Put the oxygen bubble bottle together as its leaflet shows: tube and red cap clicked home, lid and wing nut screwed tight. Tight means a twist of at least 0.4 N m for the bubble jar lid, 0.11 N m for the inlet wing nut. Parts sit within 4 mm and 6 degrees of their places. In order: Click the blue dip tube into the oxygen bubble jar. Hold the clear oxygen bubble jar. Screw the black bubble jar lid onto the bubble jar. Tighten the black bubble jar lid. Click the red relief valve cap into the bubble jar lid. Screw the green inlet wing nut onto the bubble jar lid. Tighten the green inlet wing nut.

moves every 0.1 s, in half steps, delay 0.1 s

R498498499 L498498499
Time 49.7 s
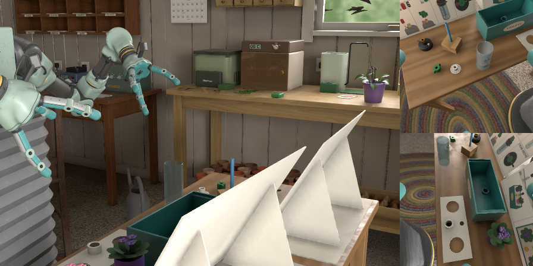C513 R433551471555561557552528420142t500418647i571541647m429541647e364559398 L463553605549566443449468420142t500582647i571459647m429459647e391565658

B502503501
B506510505
B511520511
L504500507 B517530517
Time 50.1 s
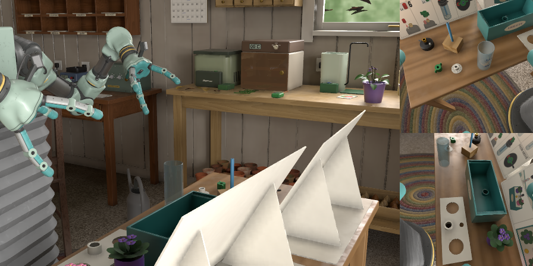C513 R435550472554561558553529420142t500418647i571541647m429541647e366559399 L464552607550566444450469419142t500582647i571459647m429459647e391565659

R505498511 B523540521
B527548525
B530554529
B533558531
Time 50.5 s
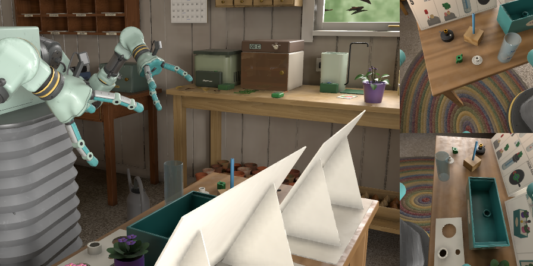C513 R454551492550561561558529424142t500418647i571541647m429541647e387559412 L474553628553566447455468416142t500582647i571459647m429459647e397565673

B534561533
B534562533
B533561532
B532557530
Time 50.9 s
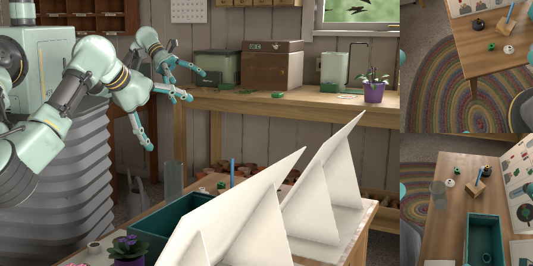C513 R478551521544561565565529429142t500418647i571541647m429541647e417559435 L486552658558566452463468413142t500582647i571459647m429459647e404565696

B529552528
B526545525
B521537520
B516527515
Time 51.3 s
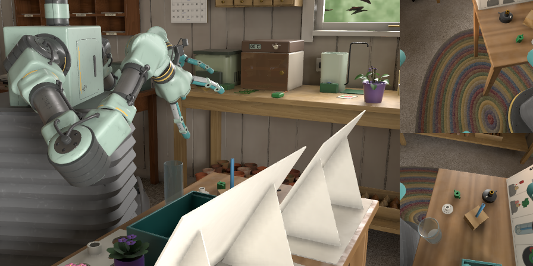C513 R496551548539562568570528434142t500418647i571541647m429541647e443559458 L493553685561566456470468410142t500582647i571459647m429459647e409565717

B510517509
hold
hold
hold
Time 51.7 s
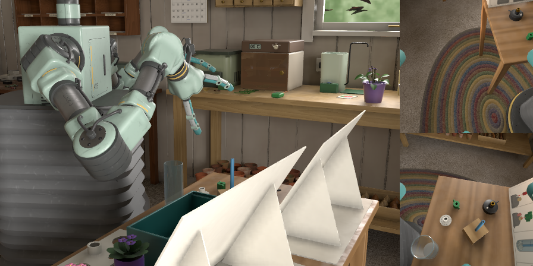C513 R501551556538562569571528436142t500418647i571541647m429541647e452559466 L495553693562566458472468409142t500582647i571459647m429459647e411565725

L498498498
hold
hold
hold
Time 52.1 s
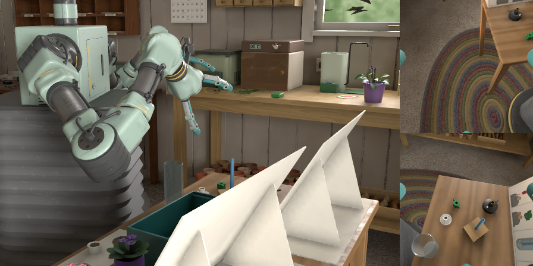C513 R500551555538561569571529436142t500418647i571541647m429541647e452559467 L495553692562566458472468409142t500582647i571459647m429459647e411565724

hold
hold
hold
hold
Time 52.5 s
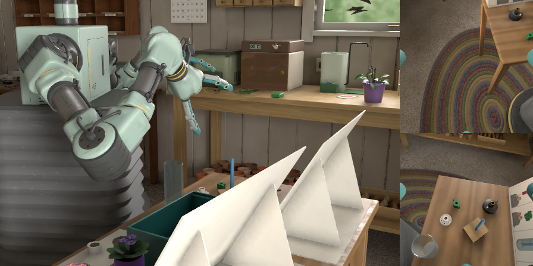C513 R500551555538561569571529436142t500418647i571541647m429541647e452559467 L495553692563566458472468409142t500582647i571459647m429459647e411565724

hold
E497500
E480502
E451506
E416510
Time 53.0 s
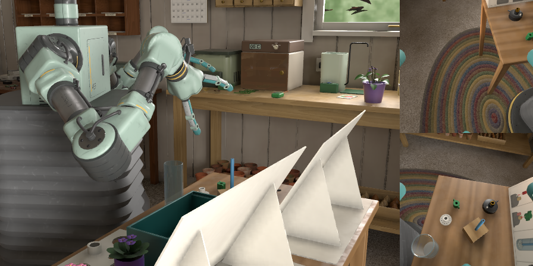C513 R500551555538561569571529436142t500418647i571541647m429541647e452559467 L495553692562566458472468409142t500582647i571459647m429459647e411565724

E386513
E368515
E365516
E380514
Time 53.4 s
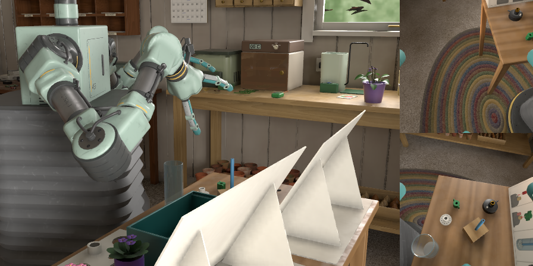C513 R500551555538561569571529436142t500418647i571541647m429541647e452559467 L495553692562566458472468409142t500582647i571459647m429459647e411565724

E409511
E446506
hold
hold
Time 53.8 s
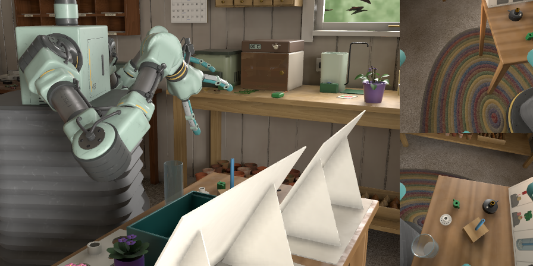C513 R500551555538561569571529436142t500418647i571541647m429541647e452559467 L495553692562566458472468409142t500582647i571459647m429459647e411565724

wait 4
Lt500496500i499501499m502501499
Li488507504m512507504
Li484509505m516509505
Li484509504m516509504
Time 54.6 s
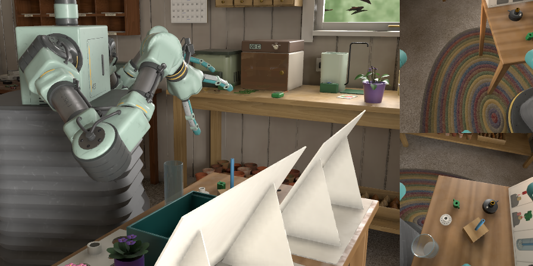C513 R500551555538561569571529436142t500418647i571541647m429541647e452559467 L495553692562566458472468409141t500579647i568461647m432461647e411565724

Li483510503m517510503
Li483510502m517510502
Li483510501m517510501
Li483509499m517510499
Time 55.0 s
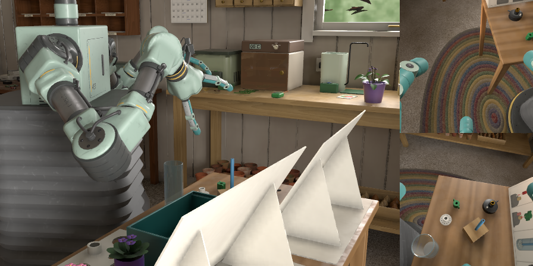C513 R500551555538561569571529436142t500418647i571541647m429541647e452559467 L495553692562566458472468409109t500578647i548473652m453473652e411565724

Li484509498m516509498
Lt500501500i484509497m516509497
Lt500503500i486508498m514508498
Lt500503500i488507498m512507498
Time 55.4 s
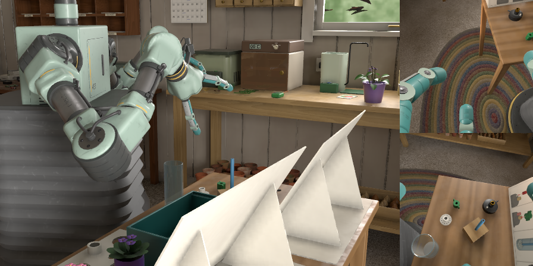C513 R500551555538561569571529436142t500418647i571541647m429541647e452559467 L495553692562566458472468409079t500578647i528484651m472484651e411565724

Lt500503499i489507497m512507497
Li490506497m510506497
Lt500501500
L496496499
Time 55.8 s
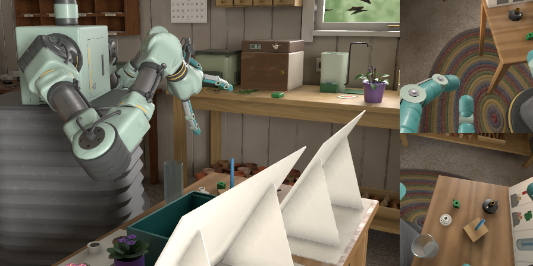C513 R500551555538561569571529436142t500418647i571541647m429541647e452559467 L495553692562566458472468409059t500582646i514492648m487492648e411565724

L494494498
hold
hold
hold
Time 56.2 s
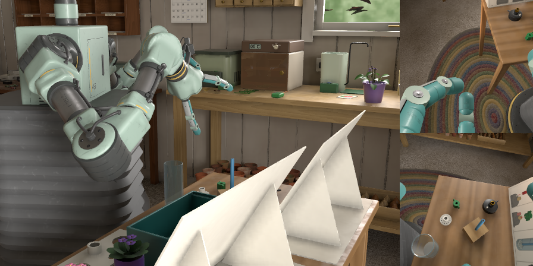C513 R500551555538561569571529436142t500418647i571541647m429541647e452559467 L494552692563566458472468409055t500582646i510494647m490494647e411565724

R511510509498504512500t500504500i497498500m503498500 L503516487501508498500
R523528522494508526500t500512500i490494500m510494500 L509538474500516497500
R544556541486514548500i490494500m510494500 L515570450499530494500
R558580556475522565500t500510499i491495499m509495499 L519590430496540492500
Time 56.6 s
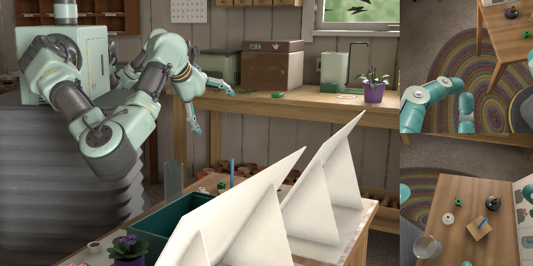C513 R503554557534566567567534433132t500426647i564537647m436537647e455558468 L495556689561565454466469411054t500582646i510494647m490494647e411567724

R565600559459534575500t500506500i491495500m509495500 L517596408495548488500e508562460
R563606552441544574500t500505500i490495500m510495500 L514590392493550484500e514566452
R559598529429554561500t500505500i490494500m510494500 L506576377491548480500e518568447
R553578505423558545500t500506500i490494500m510494500 L499564369489546478500e519564446
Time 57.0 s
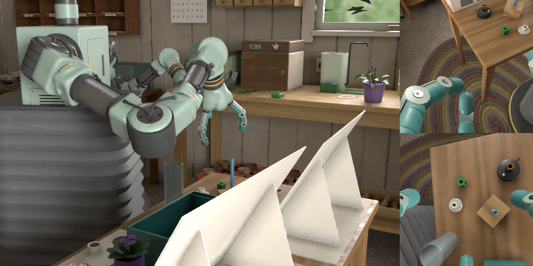C513 R514572566510590542534537414109t500435647i553531647m447531647e474552484 L498573673550559437441470425054t500582646i510494647m490494647e411576717

R542552483431550526500t500508500i490494500m510494500e570416584 L490550362486544476500e519564443
R532528477447538513500t500508500i490494500m510494500e547428560 L485540358486542476500e520562439
R517510480471522504500t500509500i490494500m510494500e523454532 L481536357485538474500e516562430
R506502489t500509500i490494500m510494500 L477536356485536474500e510562425
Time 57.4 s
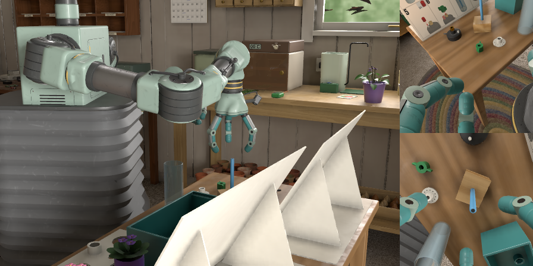C513 R521582563500600503503503400084t500444647i541524647m459524647e488538500 L497582649538548421420475446054t500582646i510494647m490494647e414588707

Rt500509500i489494500m511494500 L471540359483532473500e501560420
Rt500510500i489494500m511494500 L469544362483530473500e492558418
Rt500512500i489494500m511494500 L466554368483526473500e482554415
Rt500512500i489494500m511494500 L464562371485524474500e475548414
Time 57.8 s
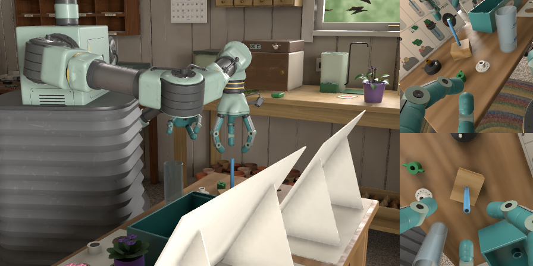C513 R522582563500600500501500400058t500456647i529517647m471517647e489536501 L492589624528534410408485465054t500582646i510494647m490494647e414598694

R498498499500500500500t500512500i489494500m511494500 L462570377484520476500e469540415
Rt500512500i495497500m505497500 L461572384485518477500e475526440
Rt500512500i495497500m505497500 L466564404488516480500e499498504
Rt500513500 L472550427492512485500e532466571
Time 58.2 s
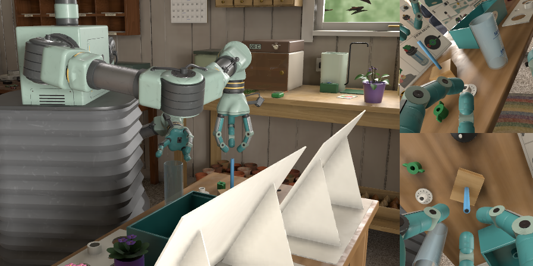C513 R522582563500600500501500400032t500471647i519511647m481511647e489535501 L486601602521521404403496478054t500582646i510494647m490494647e409606680

Rt500503499i493496498m507496498 L483532465e540462580
Rt500510495i484491492m516491492 Le528474551
R497498500t500504499i496498498m504497498
Rt500510497i492495495m508495495
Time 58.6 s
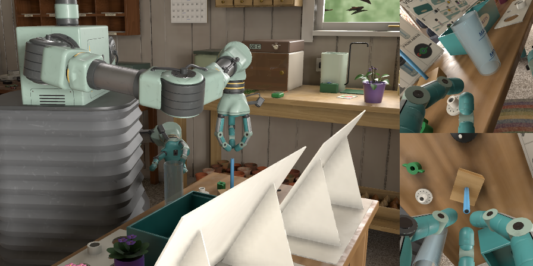C513 R522582563500600500501500400009t500482644i508505643m492505643e489536501 L483607595518517403402500482054t500582646i510494647m490494647e413601689

Rt500497503i508505504m492505504 L498496499
Rt500497502
hold
R497496500
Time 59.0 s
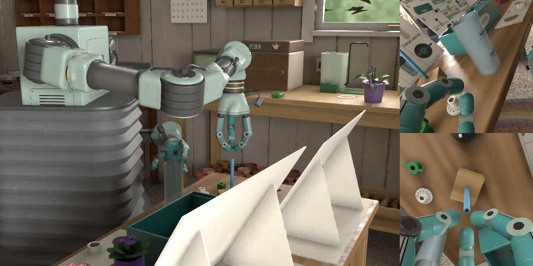C513 R521582563500600500501500400016t500482646i513508646m487508646e489536501 L483607595518517403402500482054t500582646i510494647m490494647e413601690

L500498500
R496496499i501500500m499500500
hold
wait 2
R498508499
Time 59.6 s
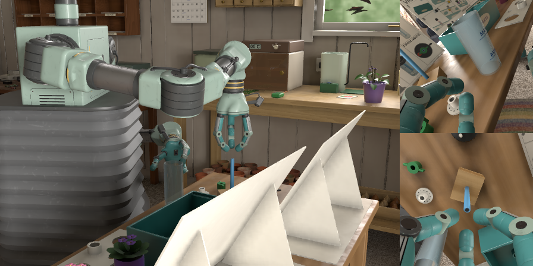C513 R521582563500600500501500400020t500482646i516509647m485509647e489535501 L484607595518517403402500482054t500582646i510494647m490494647e413601690

R498520499
R500532500
R500536500
R500536500
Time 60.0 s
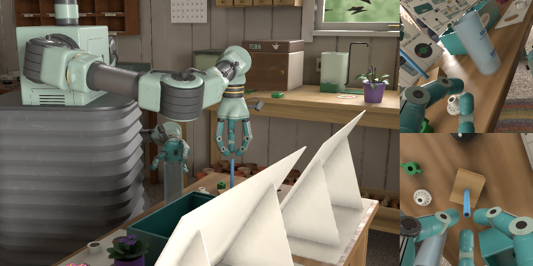C513 R522586563500600500501500400020t500482646i516509647m484509647e489537501 L484607595518517403402500482054t500582646i510494647m490494647e413601690

R498532499
R498520499
hold
hold
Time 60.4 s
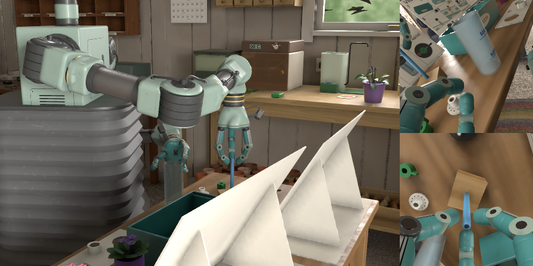C513 R522591563500600500501500400020t500482646i516509647m484509647e488541501 L484607595518517403402500482054t500582646i510494647m490494647e413601690

R497498500
hold
Rt500504500i496498500m504498500
Rt500505500
R500500500i496498500m504498500
Rt500505500i496497500m504497500
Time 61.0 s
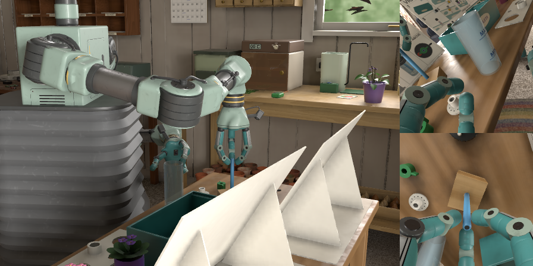C513 R522591563500600500501500400013t500486646i513507647m487507647e488541501 L484607595518517403402500482054t500582646i510494647m490494647e413601690

Rt500505500i496497500m504497500
Rt500505500i496497500m504497500
R497494500t500502499i496498498m504498498
R497476500t500508495i488493492m512493492
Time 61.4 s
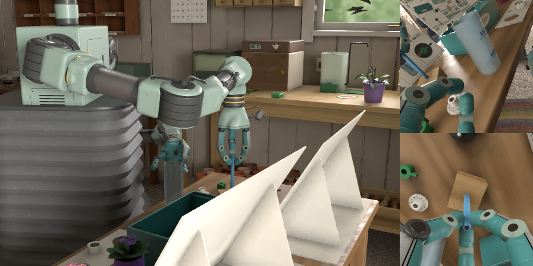C513 R522592563500600500501500400007t500489647i510506648m490506648e488542502 L484607595518517403402500482054t500582646i510494647m490494647e413601690

R497450500t500515491i481489486m519489486
R493408502500492497500t500517490i479488485m521488485
R483384512499482494500m520489486
R454408540501470493500
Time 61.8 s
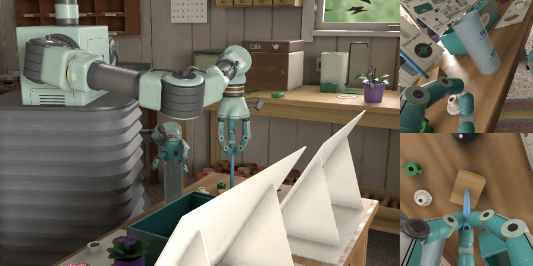C513 R522582563501600500503500400004t500490646i509505646m491504646e489537501 L484607595518517403402500482054t500582646i510494647m490494647e413601690

R423462568501462496500
R406526585500458500500
R407560584499460504500
R425566568498468506500
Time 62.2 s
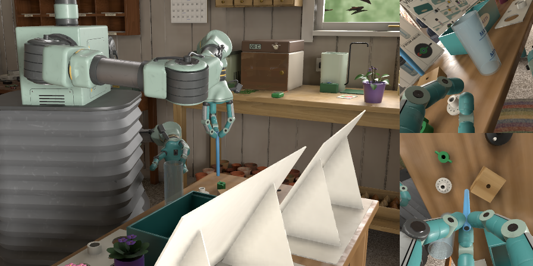C513 R509577574503600501525500403004t500490646i509505646m491505646e492530506 L483607595518517403402500482054t500582646i510494647m490494647e413601690

R445552548498476506500e505544544
R468528526
hold
hold
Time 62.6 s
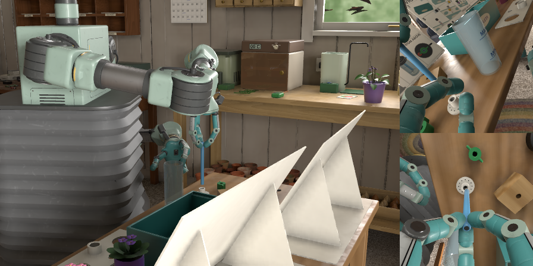C513 R501585583500600500538499408004t500490646i509505646m491505646e493537514 L484607595518517403402500482054t500582646i510494647m490494647e414600690

hold
R498496499
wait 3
R498496499
hold
hold
R497500497
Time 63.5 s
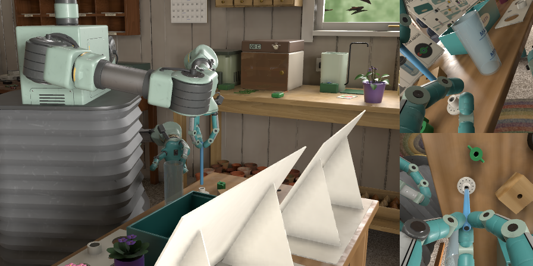C513 R500585583500600500538500408004t500490646i509505646m491505646e493537514 L484607595518517403402500482054t500582646i510494647m490494647e413600690

R497504497503500500500
R496510499504500498500
R496512499
R497512497
R498512499
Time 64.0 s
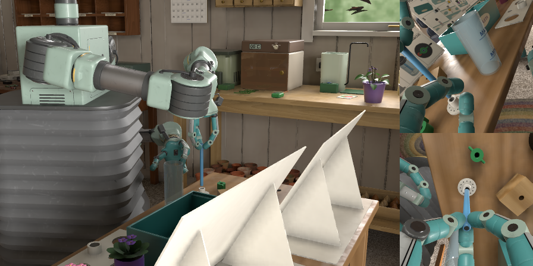C513 R500587583501600501538501408004t500490646i509505646m491505646e493539513 L484607595518517403402500482054t500582646i510494647m490494647e413600690

R498512499
R498512499
R498510499
R498510499
